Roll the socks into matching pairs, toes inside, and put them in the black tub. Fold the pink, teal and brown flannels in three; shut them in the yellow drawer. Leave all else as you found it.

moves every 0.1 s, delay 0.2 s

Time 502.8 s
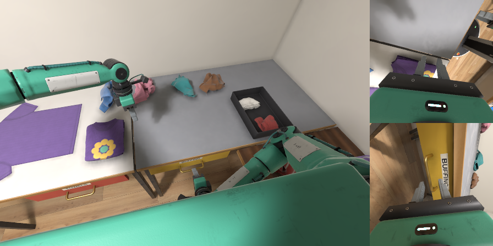C554 R512692314481558579486418556037e593621317 L446639358509598481540479411029e380556304 E488554

hold
hold
R498506507501500500497
R497512514
R496514515
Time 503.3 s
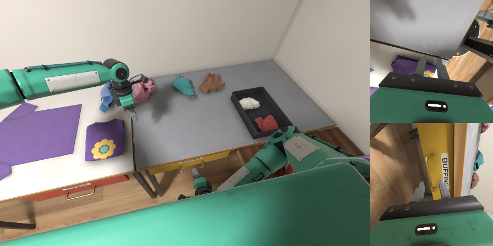C554 R512692314481558579486418556036e593621317 L446639358509598481540479411029e380556304 E488554

R496512513
R497510511
R498507509
R499505505500500500497e496498504
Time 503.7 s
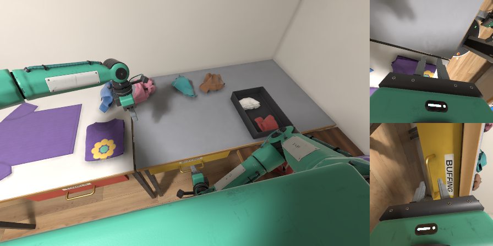C554 R511698320481557580486418555034e592621317 L446639358509598481540479411029e380556304 E488554

R500503503500500500497
R500501501
hold
R500499499500500500469
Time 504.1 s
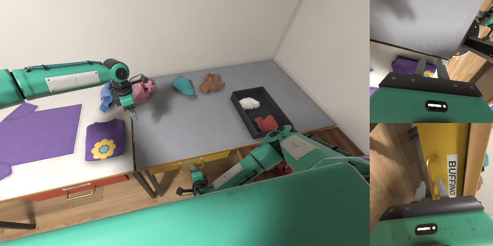C554 R510701323481557580486418555031e590621318 L446639358509598481540479411029e380556304 E488554

hold
hold
hold
hold
